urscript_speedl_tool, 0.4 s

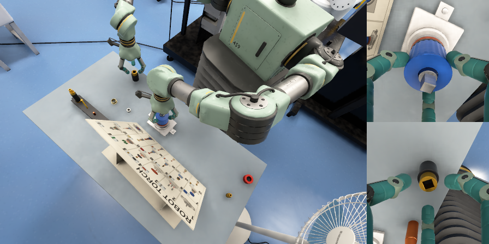R -162 663 580, 0 100 0, 77 0 64, 47, tips 0 -31 146, 27 16 146, -28 16 147. L -12 657 334, 0 100 0, -27 0 96, 52, tips 0 34 146, 28 -18 146, -31 -16 146. Base. Camera 744, 11 90 42, 99 -12 0

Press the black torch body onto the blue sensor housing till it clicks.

speedl(in_tool([0.000, 0.000, 0.000, 0.00, 0.00, 0.00]), a=5) # right
rq_move(171) # right
set_thumb([0.000, 0.000, 0.000]) # right
set_index([0.000, 0.000, 0.000]) # right
set_middle([0.000, 0.000, 0.000]) # right
speedl(in_tool([0.001, 0.000, 0.000, -0.01, 0.02, 0.14]), a=5) # left
rq_move(189) # left
set_thumb([0.000, 0.000, 0.000]) # left
set_index([0.002, 0.003, 0.002]) # left
set_middle([0.005, -0.002, 0.000]) # left
set_base([0.000, 0.000, 0.000])
